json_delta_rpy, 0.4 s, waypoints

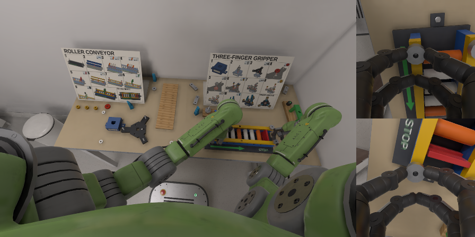R 396 -475 80, 0 1 -100, 95 31 0, 17, tips 19 -16 145, 18 17 146, -18 5 142, -18 -5 142. L 388 -155 79, 0 0 -100, 100 -9 0, 17, tips 19 16 145, 18 -17 146, -18 -5 141, -18 5 141. Base. Camera 98 1 800, 47 4 -88, 8 -100 0

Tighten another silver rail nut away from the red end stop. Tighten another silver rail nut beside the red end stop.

{"right": {"position": {"x": -15.8, "y": 3.2, "z": 1.0}, "rotation": {"roll": -0.4, "pitch": 0.4, "yaw": -55.3}, "grip": 0.02, "thumb": {"thumb_x": -0.1, "thumb_y": 25.2, "thumb_z": -13.2}, "index": {"index_x": 0.0, "index_y": -36.9, "index_z": -21.9}, "middle": {"middle_x": 0.0, "middle_y": -23.2, "middle_z": -14.9}, "ring": {"ring_x": 0.0, "ring_y": 23.2, "ring_z": -14.9}}, "left": {"position": {"x": -14.3, "y": 9.4, "z": 0.2}, "rotation": {"roll": 0.0, "pitch": 0.1, "yaw": -54.8}, "grip": 0.01, "thumb": {"thumb_x": 0.0, "thumb_y": -25.5, "thumb_z": -13.0}, "index": {"index_x": 0.0, "index_y": 37.1, "index_z": -21.1}, "middle": {"middle_x": 0.0, "middle_y": 22.2, "middle_z": -13.9}, "ring": {"ring_x": 0.0, "ring_y": -22.7, "ring_z": -14.6}}, "base": {"forward": -0.1, "left": 0.0, "turn_left": 0.0}}
